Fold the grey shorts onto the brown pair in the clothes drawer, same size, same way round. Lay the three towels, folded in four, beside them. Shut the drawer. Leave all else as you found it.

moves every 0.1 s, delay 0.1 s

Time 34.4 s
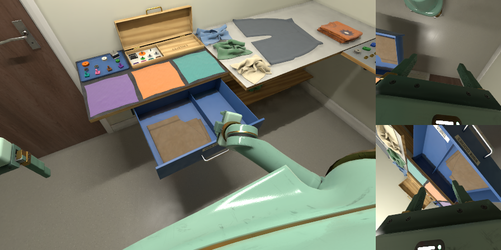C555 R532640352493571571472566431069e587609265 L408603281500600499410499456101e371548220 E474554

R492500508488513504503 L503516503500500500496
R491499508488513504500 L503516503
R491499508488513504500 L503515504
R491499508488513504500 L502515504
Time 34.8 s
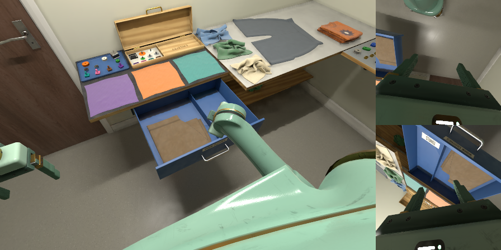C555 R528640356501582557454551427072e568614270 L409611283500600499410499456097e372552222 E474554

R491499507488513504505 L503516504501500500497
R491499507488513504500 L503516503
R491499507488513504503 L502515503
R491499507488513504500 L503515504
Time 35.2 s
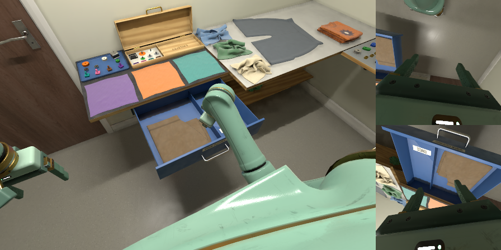C555 R524640359505591541437534430080e550613277 L410618285500600500410500456094e373556224 E474554

R491498507488513504503 L503516504500500499497
R490498507488512504500 L503516503
R489498507488512504500 L503516503
R490498507489513504500 L503516503
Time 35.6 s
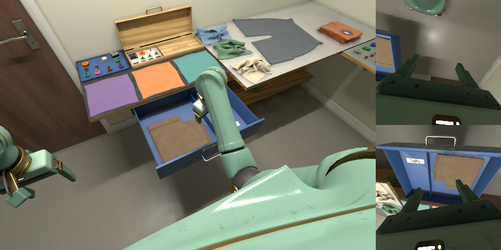C555 R519639362504597522423517438083e534608286 L411625286501600499410500456091e374560226 E474554

R490498507489513504505 L503515503500500500497
R490498507488513504500 L503515504
R490497506489512503500 L503515504
R494498504493507502500 L501509502
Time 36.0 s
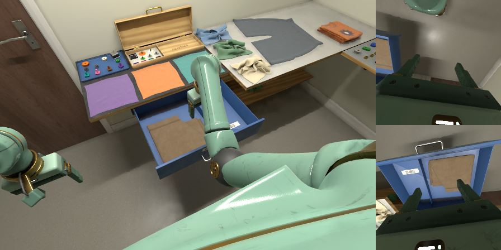C555 R515639365501600504412502453088e524599295 L412632288501600499410500456088e376564228 E474554

hold
hold
hold
R500499500
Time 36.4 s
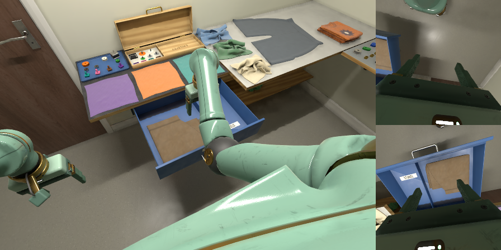C555 R514638366500600499410500456088e524598296 L412633288501600499410500456088e376564228 E474554

L500500500
hold
R501499499
hold
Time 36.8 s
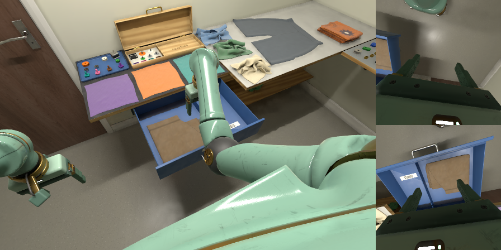C555 R514638366500600499410500456088e523598296 L412633288501600499410500456088e376564228 E474554

hold
hold
R500499500e509504502
Re521508505
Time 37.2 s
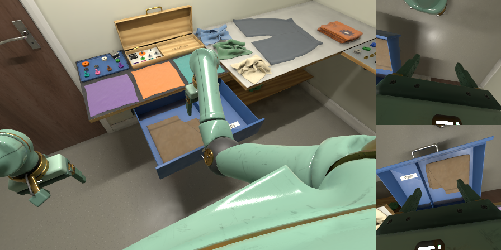C555 R514638366500600500410500456088e525599297 L413633288501600499410500456088e377564228 E474554

Re528508507
Re531506509
Re533503511
Re535501513
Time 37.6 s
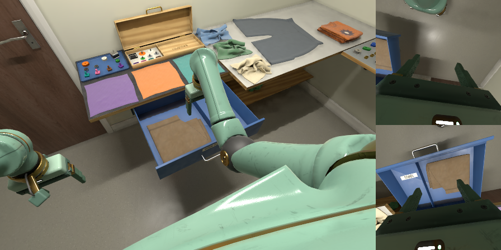C555 R514638366500600500410500456088e538601300 L412633288501600499410500456088e376564228 E474554

Re537498515
R500500500500500501500e538493517
Re538488519
Re537484521
